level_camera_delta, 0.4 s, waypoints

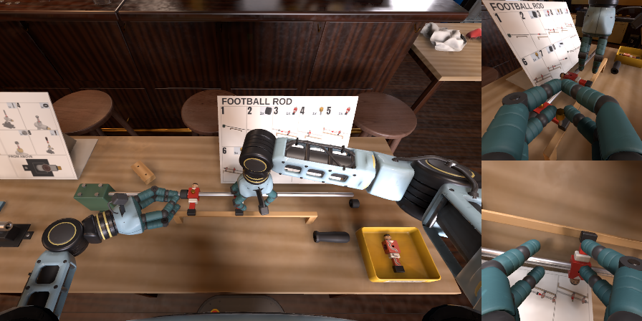R 35 567 271, 0 100 1, -98 0 -20, 46, tips 19 -32 131, 19 30 130, -19 30 131, -19 -30 131. L -171 519 243, 83 26 50, 52 0 -85, 0, tips 19 5 131, 19 -6 131, -19 -13 131, -19 10 131. Base. Head 0 54. Camera 691, 0 81 58, 100 0 0

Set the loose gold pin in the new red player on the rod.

R632505513499443500504t500499500i500503500m500503500r500497500 L621519548500501501500t500492497i500512495m500511496r500488495 B500500500 E500499
